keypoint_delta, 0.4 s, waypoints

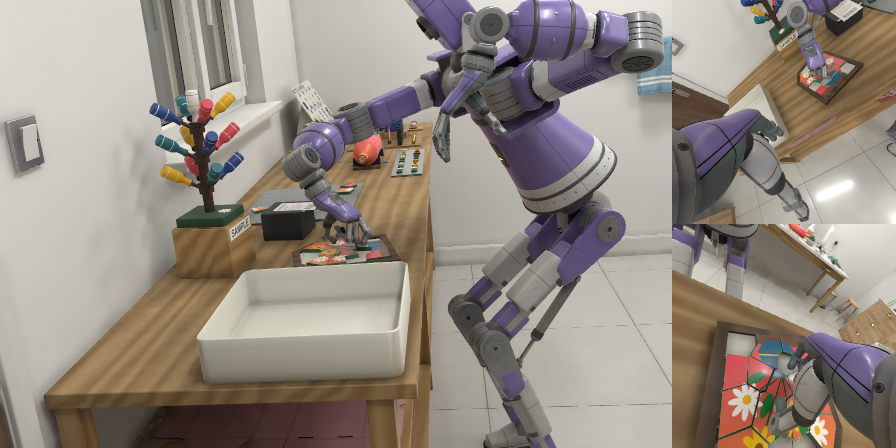R -34 533 1689, -9 100 4, 88 10 -46, 30, tips 16 16 107, 16 78 107, 6 43 74, -10 40 65. L 240 276 1454, 29 94 -15, 95 -30 -3, 96, tips 15 12 123, 21 -106 124, 4 -106 125, -12 -107 122. Base. Camera 560, -3 27 96, 99 11 0

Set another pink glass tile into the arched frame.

R447448540515499526498500490t500500500i500500500m500500500r500500501 L500500500 B500500500
